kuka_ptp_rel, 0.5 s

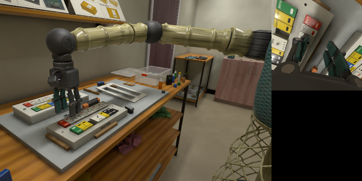R joints 95 31 80 70 96 84 -16, 931 -189 864, 0 -1 -100, 81 -59 0, 52. Torso joints 562. Base. Camera 841 389 1138, -26 -91 -34, -97 25 5

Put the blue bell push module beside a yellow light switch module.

PTP_REL {A1 0.15, A2 10.72, A3 0.35, A4 6.15, A5 -1.52, A6 0.22, A7 -17.73}
